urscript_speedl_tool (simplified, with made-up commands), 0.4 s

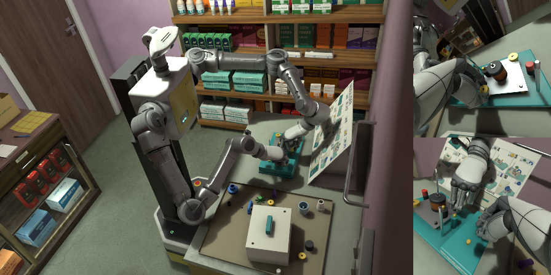R 125 1107 1059, 14 95 26, 98 -11 -15, 1, tips 17 42 134, 26 61 136, 7 59 134, -11 43 71. L 200 1117 1141, -1 100 -2, 100 1 3, 17, tips 16 -37 133, 26 -71 135, 7 -68 135, -11 -44 63. Base. Camera 1168, -12 65 75, 98 18 0

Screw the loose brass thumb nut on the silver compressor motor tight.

right: speedl(in_tool([0.000, 0.000, 0.000, 0.00, 0.00, 0.00]), a=5)
right: rq_move(221)
right: set_thumb([-0.001, -0.006, 0.001])
right: set_index([0.000, 0.000, 0.000])
right: set_middle([-0.002, 0.007, 0.004])
right: set_ring([0.000, 0.000, 0.000])
left: speedl(in_tool([0.002, 0.000, 0.000, 0.00, 0.00, -0.58]), a=5)
left: rq_move(209)
left: set_thumb([-0.001, 0.014, 0.003])
left: set_index([0.002, -0.020, 0.004])
left: set_middle([0.000, -0.013, 0.005])
left: set_ring([0.000, 0.003, 0.005])
set_base([0.000, 0.000, 0.000])
